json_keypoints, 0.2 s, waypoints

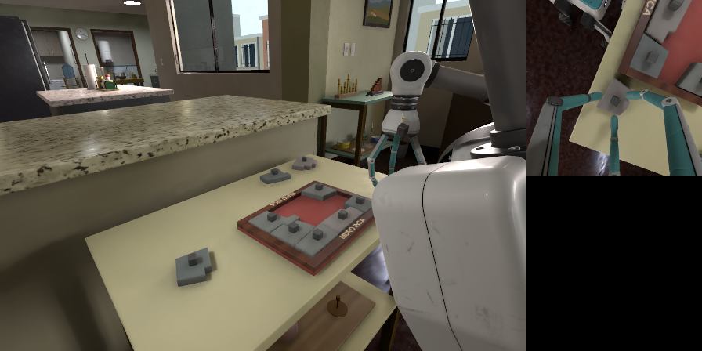R 403 -374 788, 0 0 -100, 100 1 0, 53, tips 0 -33 200, 28 16 200, -29 17 200. Base. Camera 82 280 1104, 75 -53 -39, -59 -80 -4
{"arm": {"points": [403.6, -373.9, 908.1, 366.9, -373.8, 788.2, 439.7, -373.3, 788.0], "thumb": [0.0, -32.5, 199.6], "index": [28.3, 16.2, 199.7], "middle": [-28.7, 16.9, 199.8]}, "base": [0.0, 0.0, 0.000]}

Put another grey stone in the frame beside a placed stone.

{"arm": {"points": [404.2, -374.1, 894.5, 378.6, -373.7, 774.5, 429.3, -373.4, 774.4], "thumb": [0.0, -20.4, 199.6], "index": [17.1, 10.0, 199.7], "middle": [-17.4, 10.2, 199.8]}, "base": [0.1, -0.2, 0.000]}
